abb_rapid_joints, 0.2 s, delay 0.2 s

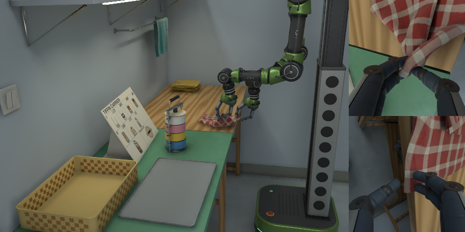R joints -40 -13 85 3 -76 39, 359 -48 6, 57 0 -82, 82 0 57, 21, tips 0 -19 145, 12 18 146, -12 19 147. L joints -8 -5 93 3 -103 8, 454 172 84, 42 -1 -91, -91 0 -42, 0, tips 0 12 144, 12 -2 146, -12 -1 147. Torso joints 801. Base. Camera 176 2124 787, 25 -91 -33, -97 -26 -4
T_ROB_R: MoveAbsJ [-40.0,-12.5,85.0,3.1,-76.3,39.0], vmax, fine, tool0;
T_ROB_R: g_MoveTo 21.0;
T_ROB_R: Set_thumb [0.0,-19.5,145.1];
T_ROB_R: Set_index [11.5,18.4,146.5];
T_ROB_R: Set_middle [-11.5,19.0,146.6];
T_ROB_L: MoveAbsJ [-7.8,-4.9,93.0,2.5,-103.0,7.7], vmax, fine, tool0;
T_ROB_L: g_MoveTo 0.0;
T_ROB_L: Set_thumb [0.0,11.6,144.4];
T_ROB_L: Set_index [11.5,-2.0,145.6];
T_ROB_L: Set_middle [-11.5,-0.8,146.9];
Set_torso [800.8];
Set_base [0.0,0.0,0.0];

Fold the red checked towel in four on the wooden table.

T_ROB_R: MoveAbsJ [-39.4,-12.3,85.5,3.0,-77.1,38.6], vmax, fine, tool0;
T_ROB_R: g_MoveTo 8.3;
T_ROB_R: Set_thumb [0.0,-13.1,145.1];
T_ROB_R: Set_index [11.5,10.8,146.5];
T_ROB_R: Set_middle [-11.5,11.4,146.7];
T_ROB_L: MoveAbsJ [-7.8,-5.0,93.1,2.5,-103.0,7.7], vmax, fine, tool0;
T_ROB_L: Set_thumb [0.0,-3.7,137.4];
T_ROB_L: Set_index [11.5,9.2,140.1];
T_ROB_L: Set_middle [-11.5,13.5,139.3];
